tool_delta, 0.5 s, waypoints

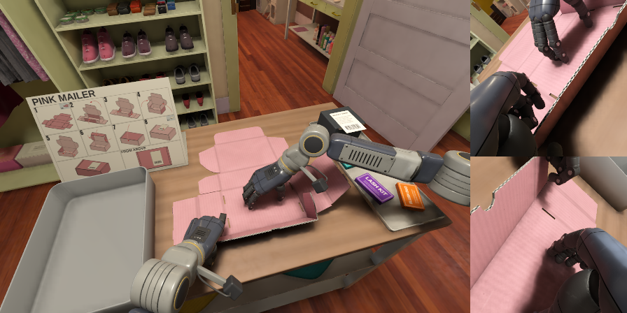R 65 567 342, 0 100 1, -97 1 -22, 77, tips 15 3 125, 21 97 125, 5 94 125, -12 97 122, -28 97 106. L -71 552 216, 6 98 17, -29 18 -94, 29, tips 16 -17 107, 16 -77 108, 6 -44 74, -10 -40 66, -21 -39 60. Base. Camera 584, -4 73 68, 100 5 0

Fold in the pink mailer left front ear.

R500492520499501500519t501482496i500500500m499506501r500500500l500501500 L499498502500500500501t500500500i500500500m500501500r500500500l500500500 B500500499
